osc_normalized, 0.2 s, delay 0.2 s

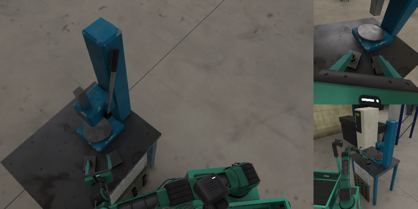R 417 712 86, 78 13 -61, 16 -99 0, 100. Camera 66 482 1382, 46 -8 -88, -10 -99 4

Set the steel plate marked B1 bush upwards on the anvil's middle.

[0.004, 0.086, -0.019, 0.008, 0.015, -0.062, -0.56]
